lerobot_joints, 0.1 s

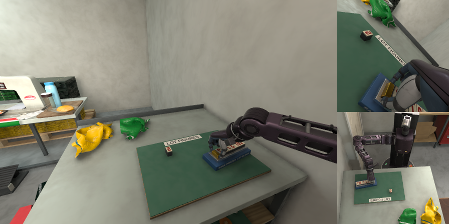R joints 128 69 -121 110 88 -56 26, 500 -268 60, 0 0 -100, 96 28 0, 20, tips 13 17 104, 13 60 105, 5 38 53, -9 36 47, -18 35 42. Torso joints 449. Base. Camera 141 -19 405, 90 -16 -40, -18 -98 0
{"j1.pos": 127.8, "j2.pos": 68.8, "j3.pos": -120.9, "j4.pos": 109.7, "j5.pos": 88.2, "j6.pos": -56.2, "j7.pos": 25.9, "grip.pos": 24, "thumb_x.pos": 12.6, "thumb_y.pos": 16.9, "thumb_z.pos": 104.4, "index_x.pos": 13.4, "index_y.pos": 60.4, "index_z.pos": 105.4, "middle_x.pos": 5.2, "middle_y.pos": 37.6, "middle_z.pos": 52.9, "ring_x.pos": -8.6, "ring_y.pos": 35.6, "ring_z.pos": 46.9, "little_x.pos": -18.2, "little_y.pos": 34.7, "little_z.pos": 42.5, "t1.pos": 448.7, "forward.pos": 0.0, "left.pos": 0.0, "turn_left.pos": 0.0}

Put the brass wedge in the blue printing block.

{"j1.pos": 128.1, "j2.pos": 68.9, "j3.pos": -120.7, "j4.pos": 109.6, "j5.pos": 88.6, "j6.pos": -56.6, "j7.pos": 25.6, "grip.pos": 34, "thumb_x.pos": 12.6, "thumb_y.pos": 10.9, "thumb_z.pos": 104.4, "index_x.pos": 13.3, "index_y.pos": 66.4, "index_z.pos": 105.4, "middle_x.pos": 5.2, "middle_y.pos": 36.6, "middle_z.pos": 56.9, "ring_x.pos": -8.6, "ring_y.pos": 35.6, "ring_z.pos": 49.9, "little_x.pos": -17.6, "little_y.pos": 33.9, "little_z.pos": 43.2, "t1.pos": 448.7, "forward.pos": -0.2, "left.pos": -0.2, "turn_left.pos": 0.0}
